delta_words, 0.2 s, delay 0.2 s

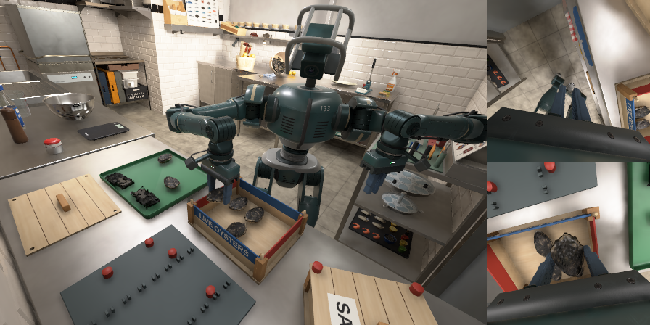R -41 422 514, 0 100 -1, -75 1 67, 54. L 417 377 531, 0 100 -1, -96 -1 -27, 14. Base. Camera 543, 4 51 86, 100 -8 0

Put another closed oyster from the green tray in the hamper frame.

R right 1 down 48 close 6 B500500500
